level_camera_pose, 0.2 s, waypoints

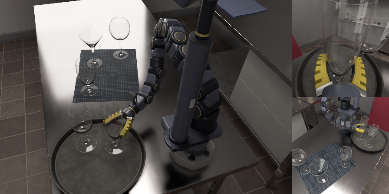R -85 731 540, -62 14 -77, -78 1 63, 57. Camera 846, 3 72 69, 100 -4 0
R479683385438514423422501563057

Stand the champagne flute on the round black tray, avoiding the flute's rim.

R479683385438514423422501563070
